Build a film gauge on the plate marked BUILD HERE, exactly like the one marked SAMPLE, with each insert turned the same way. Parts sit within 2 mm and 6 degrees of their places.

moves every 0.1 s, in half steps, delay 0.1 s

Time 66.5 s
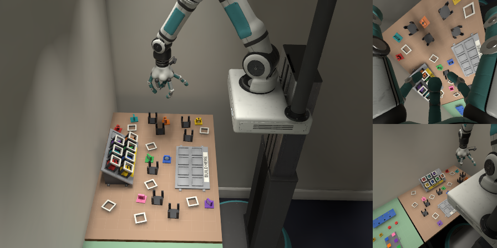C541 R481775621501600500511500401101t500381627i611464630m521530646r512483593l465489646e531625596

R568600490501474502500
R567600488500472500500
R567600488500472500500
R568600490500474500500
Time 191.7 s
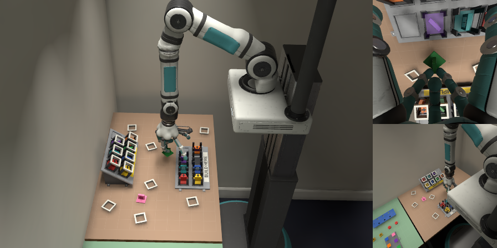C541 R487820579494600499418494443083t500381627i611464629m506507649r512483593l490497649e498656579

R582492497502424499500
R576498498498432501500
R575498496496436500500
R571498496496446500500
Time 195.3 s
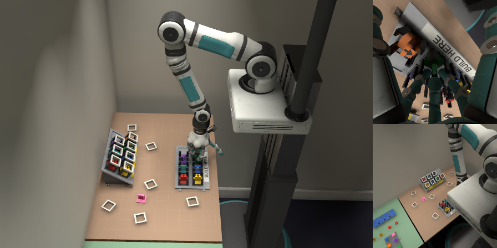C541 R521830576495600493481492402088t500381627i611464629m510513649r512483593l484496649e492672584

Rl503501500
Rm499498500
hold
hold
R501478502
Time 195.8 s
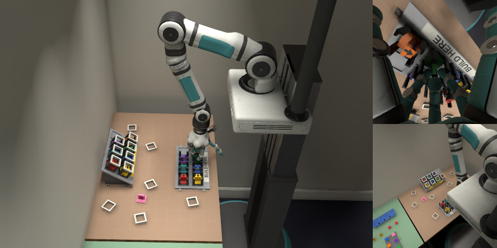C541 R521830576495600493481492402086t500381627i611464629m509511650r512483593l487497650e492671584

R501456497
R501444473501506497500m500500499l500500499
R498446444501512497500m502503500l497499500
R497466422501516497500m503505500l495498500
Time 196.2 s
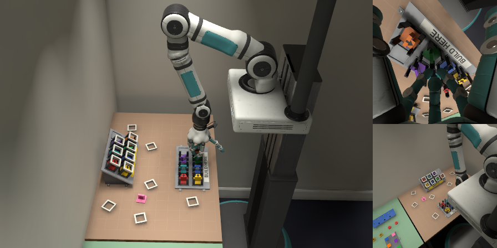C541 R520821572496600494477493403086t500381627i611464629m509510649r512483593l488497649e495662579

R499488412503520496500m502504500
R495498405503524496500m501502499l497498499
R496500401501528497500m499500498l500499498
R496502396501532497500m499499498l501500498
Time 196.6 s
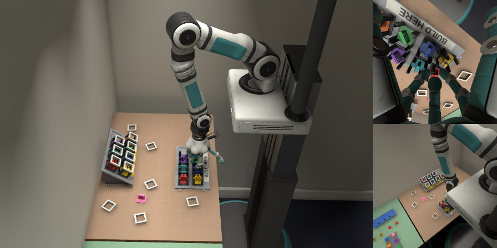C541 R519818551497600497461496408088t500381627i611464629m511514648r512483593l483495649e502656550

R497514393502532495500
R495526394502530495500
R495536405501524497500
R495540423500518500500
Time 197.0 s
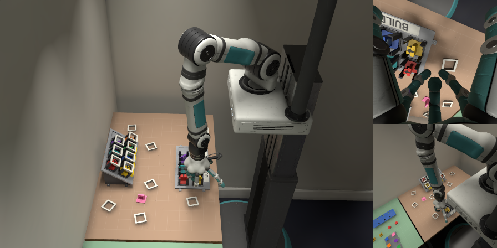C541 R518822530499600500443499418087t500381627i611464629m510513647r512483593l484495647e513657527

R499538450500512500500
R501528473499506498500
R500514491
hold
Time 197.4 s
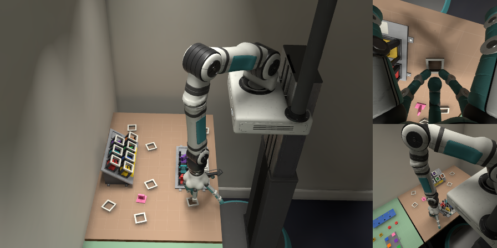C541 R518830517500600500435500424087t500381627i611464629m510513647r512483593l484495647e517665517

hold
hold
Rm503505500l494498500
hold
